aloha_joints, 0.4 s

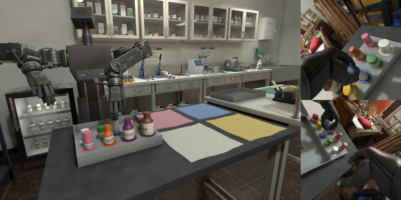R joints 98 58 -99 103 80 -53 25, 570 -221 190, 0 1 -100, 91 42 0, 41, tips 12 12 105, 20 66 105, 5 66 105, -9 34 56, -18 33 50. L joints 97 13 -114 72 71 -46 60, 651 5 116, 0 -1 -100, -97 23 0, 23, tips 12 -21 104, 20 -56 105, 5 -57 105, -8 -36 47, -18 -35 43. Torso joints 715. Base. Camera 1284 -128 327, -88 41 -23, 43 90 -4
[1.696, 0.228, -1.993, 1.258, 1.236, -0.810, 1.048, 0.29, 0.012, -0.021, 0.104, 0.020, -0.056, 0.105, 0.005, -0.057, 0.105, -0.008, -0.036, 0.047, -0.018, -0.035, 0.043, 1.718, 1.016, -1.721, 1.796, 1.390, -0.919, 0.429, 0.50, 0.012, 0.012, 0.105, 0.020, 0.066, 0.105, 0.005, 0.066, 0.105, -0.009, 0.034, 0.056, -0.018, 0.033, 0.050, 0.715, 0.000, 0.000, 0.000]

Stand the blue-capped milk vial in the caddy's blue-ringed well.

[1.672, 0.224, -1.998, 1.245, 1.214, -0.794, 1.058, 0.10, 0.013, -0.033, 0.101, 0.019, -0.051, 0.104, 0.005, -0.049, 0.103, -0.009, -0.035, 0.047, -0.018, -0.035, 0.043, 1.718, 1.016, -1.721, 1.796, 1.390, -0.919, 0.429, 0.50, 0.012, 0.012, 0.105, 0.020, 0.066, 0.105, 0.005, 0.066, 0.105, -0.009, 0.034, 0.055, -0.018, 0.033, 0.049, 0.715, 0.000, 0.000, 0.000]
